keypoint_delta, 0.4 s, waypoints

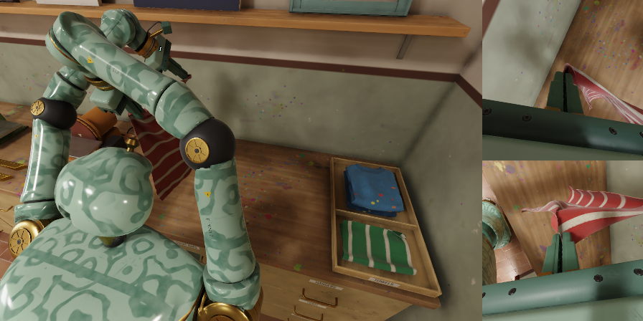R -268 302 509, 7 91 41, 27 -41 87, 3. L -198 297 744, 57 75 34, -2 42 -91, 2. Base. Camera 738, -1 68 73, 100 1 0

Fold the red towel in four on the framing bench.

R500500500501498502499502494 L501501501499498507499502499 B500500500
